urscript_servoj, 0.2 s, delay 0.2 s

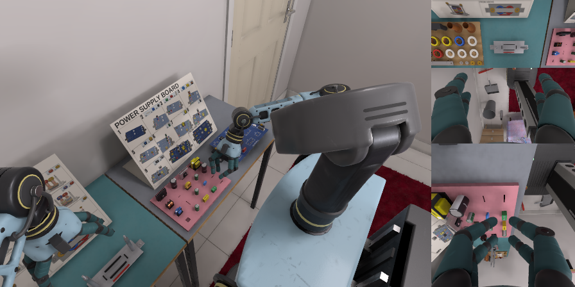R joints 65 79 -83 124 -77 58 35, 372 -191 86, -1 53 -85, -100 -1 0, 17, tips 18 -17 131, 19 17 131, -19 17 131, -19 -17 131. L joints 126 69 -98 116 -67 107 -41, 383 281 319, 0 0 -100, 0 -100 0, 112, tips 19 66 131, 19 -66 131, -19 -66 131, -19 66 131. Torso joints 678. Base. Camera 70 247 814, 41 -55 -73, -79 -61 2
servoj([1.1427, 1.3794, -1.4463, 2.1556, -1.3461, 1.0059, 0.6114]) # right
rq_move(216) # right
set_thumb([0.018, -0.017, 0.131]) # right
set_index([0.019, 0.017, 0.131]) # right
set_middle([-0.019, 0.017, 0.131]) # right
set_ring([-0.019, -0.017, 0.131]) # right
servoj([2.1993, 1.2038, -1.7189, 2.0172, -1.1702, 1.8655, -0.7136]) # left
rq_move(0) # left
set_thumb([0.019, 0.066, 0.131]) # left
set_index([0.019, -0.066, 0.131]) # left
set_middle([-0.019, -0.066, 0.131]) # left
set_ring([-0.019, 0.066, 0.131]) # left
set_torso([0.678])
set_base([0.000, 0.000, 0.0000])

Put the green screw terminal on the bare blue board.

servoj([1.1769, 1.2243, -1.5378, 2.1827, -1.5166, 0.9412, 0.8282]) # right
rq_move(215) # right
set_thumb([0.018, -0.016, 0.131]) # right
servoj([2.1986, 1.2057, -1.7193, 2.0200, -1.1707, 1.8636, -0.7129]) # left
set_base([0.000, 0.000, -0.0002])
